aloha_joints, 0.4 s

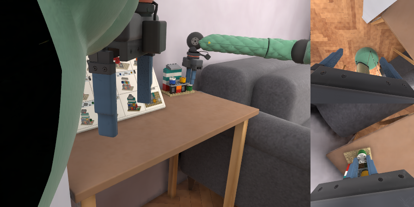R joints 80 55 -78 87 -93 90 -41, 862 -423 795, 2 7 -100, -95 30 0, 25. L joints 81 93 -53 141 112 -106 75, 406 433 995, 0 0 -100, 41 -91 0, 110. Torso joints 482. Base. Camera 177 645 1113, 62 -71 -34, -75 -66 3
[1.407, 1.622, -0.933, 2.462, 1.954, -1.849, 1.317, 1.00, 1.400, 0.962, -1.363, 1.522, -1.628, 1.571, -0.720, 0.22, 0.482, 0.000, 0.000, 0.000]

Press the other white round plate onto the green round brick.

[1.407, 1.622, -0.933, 2.462, 1.954, -1.849, 1.317, 1.00, 1.400, 0.961, -1.364, 1.523, -1.628, 1.571, -0.718, 0.00, 0.482, 0.000, 0.000, 0.000]
